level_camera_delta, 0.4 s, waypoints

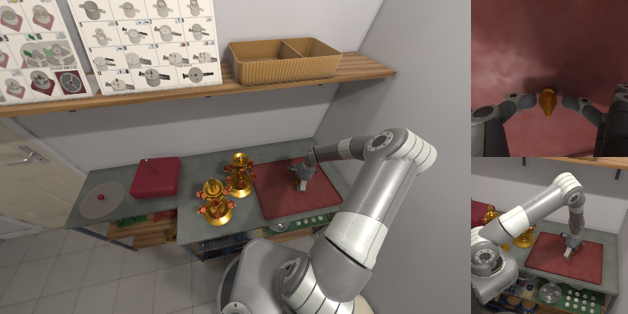R 401 878 519, 0 100 3, 13 -3 99, 43, tips 0 -34 158, 30 122 159, 0 32 160, -30 125 157. Base. Head 18 50. Camera 908, 0 77 64, 100 0 0

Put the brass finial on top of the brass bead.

R500500500500500500488t500507500i500503497m500494500r500500500 B500500500
